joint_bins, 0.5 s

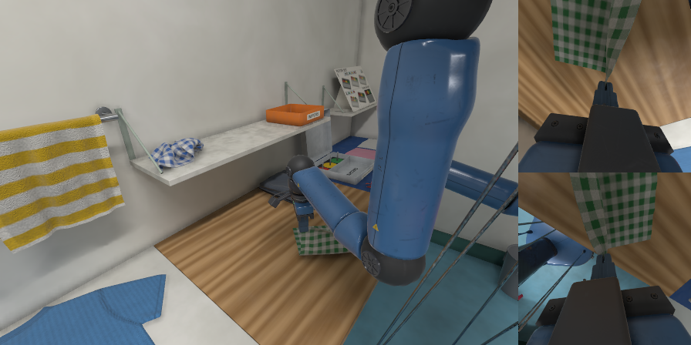R joints -33 -13 117 0 -94 -44, 338 -43 915, 14 10 -98, 97 -22 11, 2. L joints 5 -9 113 6 -99 -107, 400 221 915, 10 -10 -99, -97 22 -12, 2. Torso joints 792. Base. Camera -195 502 1408, 89 -22 -41, -27 -96 -6

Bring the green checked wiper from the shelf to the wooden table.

151 146 104 139 125 113 3 117 157 93 124 122 134 0 128 128 128 128
